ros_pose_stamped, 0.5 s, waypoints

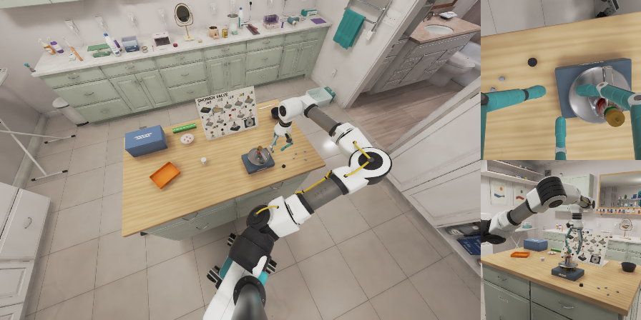R 160 -649 1076, 0 0 -100, 97 23 0, 47, tips 0 -30 199, 26 15 199, -26 15 200. Base. Head -59 58. Camera 53 -70 1837, 27 -45 -85, -85 -52 0
pose: {position: {x: 0.1598, y: -0.6490, z: 1.0762}, orientation: {x: 0.622, y: 0.783, z: -0.001, w: 0.002}}
gripper: {position: 0.0472}
thumb: {thumb_x: 0.0000, thumb_y: -0.0299, thumb_z: 0.1991}
index: {index_x: 0.0263, index_y: 0.0149, index_z: 0.1995}
middle: {middle_x: -0.0260, middle_y: 0.0147, middle_z: 0.1995}
base: {forward: 0.0000, left: 0.0000, turn_left: 0.000}
head: {pan: -1.025, tilt: 1.014}

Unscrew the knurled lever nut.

pose: {position: {x: 0.2483, y: -0.6180, z: 1.0850}, orientation: {x: 0.732, y: 0.682, z: 0.001, w: 0.001}}
gripper: {position: 0.0473}
thumb: {thumb_x: 0.0000, thumb_y: -0.0299, thumb_z: 0.1990}
index: {index_x: 0.0264, index_y: 0.0149, index_z: 0.1994}
middle: {middle_x: -0.0256, middle_y: 0.0150, middle_z: 0.1995}
base: {forward: 0.0001, left: -0.0002, turn_left: 0.000}
